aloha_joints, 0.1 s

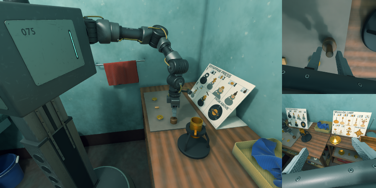R joints 38 100 -28 110 -34 33 -100, 488 -465 527, 62 63 -47, 74 -67 7, 110. L joints 80 40 -118 92 -56 -8 -29, 494 330 86, 0 0 -100, 17 -99 0, 36. Torso joints 843. Base. Camera 533 -343 586, -30 83 -48, 95 30 -8
[1.403, 0.694, -2.055, 1.602, -0.979, -0.147, -0.507, 0.33, 0.657, 1.742, -0.483, 1.913, -0.590, 0.579, -1.751, 1.00, 0.843, 0.000, 0.000, 0.000]

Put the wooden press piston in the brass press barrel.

[1.403, 0.694, -2.055, 1.602, -0.978, -0.147, -0.507, 0.00, 0.657, 1.742, -0.483, 1.913, -0.591, 0.579, -1.752, 1.00, 0.843, 0.000, 0.000, 0.000]
